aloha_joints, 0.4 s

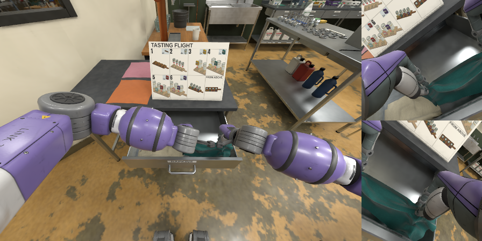R joints 60 58 -66 124 20 -70 70, 441 -187 836, 0 0 -100, 100 -1 0, 0, tips 15 34 125, 21 48 125, 4 48 126, -13 47 121. L joints 97 18 -108 110 29 -82 105, 444 -30 837, 0 0 -100, -100 0 0, 0, tips 15 -34 125, 22 -48 125, 3 -48 126, -13 -47 122. Torso joints 451. Base. Head 0 50. Camera 155 0 1331, 64 0 -77, 0 -100 0
[1.695, 0.310, -1.887, 1.913, 0.509, -1.430, 1.840, 0.00, 0.015, -0.034, 0.125, 0.022, -0.048, 0.125, 0.003, -0.048, 0.126, -0.013, -0.047, 0.122, 1.047, 1.007, -1.155, 2.165, 0.356, -1.220, 1.218, 0.00, 0.015, 0.034, 0.125, 0.021, 0.048, 0.125, 0.004, 0.048, 0.126, -0.013, 0.047, 0.121, 0.451, 0.000, 0.000, 0.000, -0.001, 0.871]

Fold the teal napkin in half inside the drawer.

[1.649, 0.298, -1.905, 1.854, 0.464, -1.391, 1.840, 0.00, 0.016, -0.049, 0.121, 0.020, -0.040, 0.122, 0.004, -0.044, 0.124, -0.013, -0.048, 0.122, 1.012, 0.979, -1.167, 2.099, 0.308, -1.169, 1.222, 0.00, 0.016, 0.046, 0.121, 0.020, 0.041, 0.122, 0.005, 0.044, 0.124, -0.013, 0.048, 0.121, 0.451, 0.000, 0.000, 0.000, -0.002, 0.871]
